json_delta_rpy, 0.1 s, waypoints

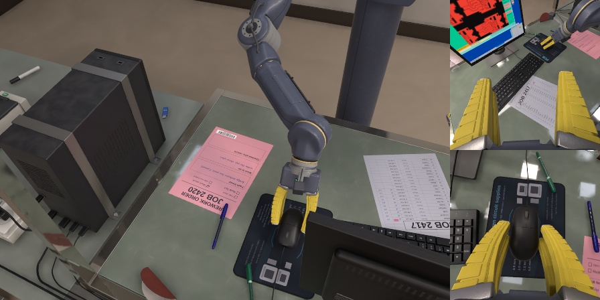R 771 105 50, 57 14 -81, 24 -97 0, 56. L 502 395 272, 75 -34 -57, -42 -91 -1, 110. Camera 1237 316 939, -50 -43 -76, -57 82 -8

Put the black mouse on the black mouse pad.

{"right": {"position": {"x": 24.2, "y": -1.1, "z": -29.7}, "rotation": {"roll": 0.2, "pitch": -0.5, "yaw": 0.1}, "grip": 0.43}, "left": {"position": {"x": -0.1, "y": 0.1, "z": 0.1}, "rotation": {"roll": -0.1, "pitch": 0.0, "yaw": -0.1}}}
